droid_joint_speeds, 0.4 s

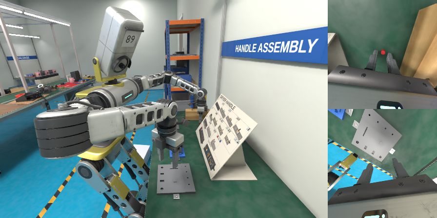R joints 113 55 -111 126 -81 81 5, 350 -200 140, 0 0 -100, 89 -46 0, 56. L joints 98 65 -119 86 96 -69 18, 454 416 31, 0 0 -100, 1 100 0, 27. Torso joints 335. Base. Camera 466 -655 524, -25 90 -35, 97 25 -4

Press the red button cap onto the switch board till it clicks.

[0.00, 0.00, 0.00, 0.00, 0.00, 0.00, 0.00, 0.49, -0.06, -0.01, 0.00, -0.02, -0.01, 0.05, -0.01, 0.76, 0.000, 0.000, 0.000, 0.000]
